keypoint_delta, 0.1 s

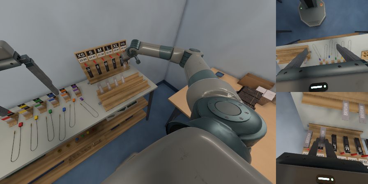R -122 441 754, -41 71 57, -81 0 -59, 27. L -354 248 179, 0 100 0, -80 0 -60, 128. Base. Camera 621, 0 75 66, 100 0 0

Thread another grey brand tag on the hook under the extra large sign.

R488499516497500497505500502 L500500500500501500500500500 B500500500
